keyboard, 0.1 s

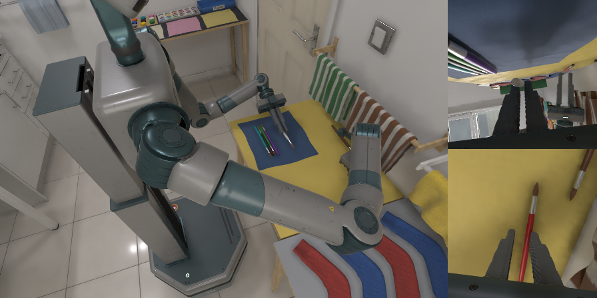R 430 848 535, 20 98 9, 89 -22 41, 25. L 188 822 763, 30 37 -88, 95 -3 32, 9. Base. Camera 1641, -7 77 63, 100 9 0

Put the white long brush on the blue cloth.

R> d2 f1 s1 L> a13 f1 x1
